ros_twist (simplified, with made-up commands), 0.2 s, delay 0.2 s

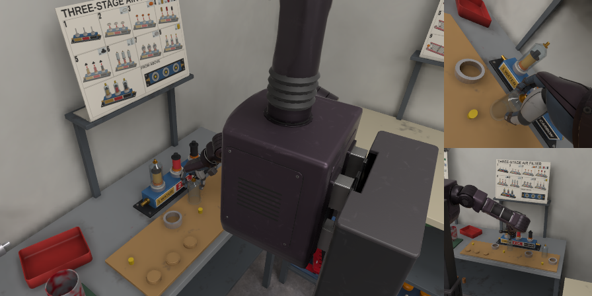R 437 -289 82, 0 0 -100, 97 23 0, 38, tips 13 13 105, 20 63 105, 6 63 105, -8 34 53, -18 33 48. Base. Camera -91 410 852, 42 -70 -58, -85 -53 2

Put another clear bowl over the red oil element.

twist: {linear: {x: 0.013, y: -0.005, z: 0.157}, angular: {x: 0.00, y: 0.00, z: 0.00}}
gripper: {position: 0.023}
thumb: {thumb_x: -0.005, thumb_y: 0.002, thumb_z: 0.000}
index: {index_x: 0.000, index_y: 0.000, index_z: 0.000}
middle: {middle_x: 0.000, middle_y: 0.000, middle_z: 0.000}
ring: {ring_x: 0.000, ring_y: 0.000, ring_z: 0.000}
little: {little_x: -0.002, little_y: -0.004, little_z: -0.005}
cmd_vel: {linear: {x: 0.000, y: 0.000}, angular: {z: 0.00}}
